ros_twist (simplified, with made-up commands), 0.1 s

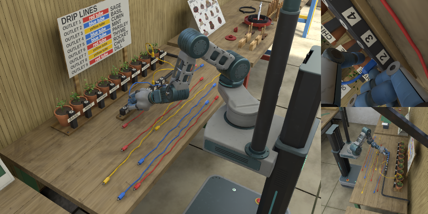R 595 111 62, 87 2 -49, -9 99 -12, 17, tips 0 -37 157, -17 0 123, 0 -2 146, 23 0 94. Base. Camera -228 1054 916, 46 -68 -58, -83 -55 -1

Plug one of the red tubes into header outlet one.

twist: {linear: {x: 0.000, y: 0.000, z: 0.000}, angular: {x: 0.00, y: 0.00, z: 0.00}}
gripper: {position: 0.021}
thumb: {thumb_x: 0.000, thumb_y: 0.009, thumb_z: -0.003}
index: {index_x: 0.000, index_y: 0.000, index_z: 0.000}
middle: {middle_x: 0.000, middle_y: 0.000, middle_z: 0.000}
ring: {ring_x: 0.000, ring_y: 0.000, ring_z: 0.000}
cmd_vel: {linear: {x: 0.000, y: 0.000}, angular: {z: 0.00}}
